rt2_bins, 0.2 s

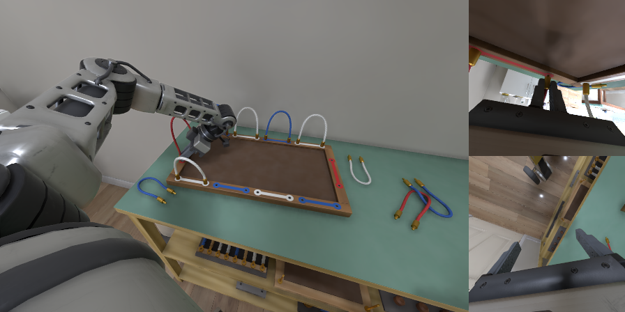R 300 -291 1054, 0 0 -100, 56 83 0, 110. L 382 465 893, -47 55 -69, -76 -65 0, 11. Base. Head 35 41. Camera 108 48 1299, 61 44 -66, 58 -81 0

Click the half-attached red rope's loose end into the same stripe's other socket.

0 128 128 128 128 128 128 0 128 128 127 128 128 128 255 128 128 128 128 128
